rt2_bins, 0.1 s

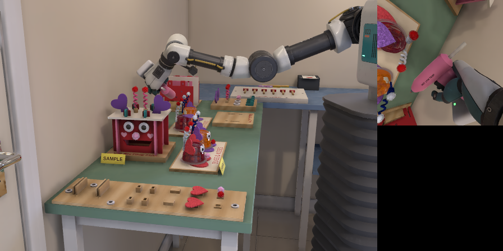R 662 -478 141, -1 -80 -60, 73 40 -55, 0, tips 17 19 124, 19 34 103, 5 36 101, -9 24 74, -18 24 84. Base. Camera 774 1088 434, -14 -95 -27, -99 15 0

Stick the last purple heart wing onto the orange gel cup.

0 115 123 136 105 148 152 255 128 128 128 128 128 128 128 128 128 128 128 128 128 128 128 128 128 128
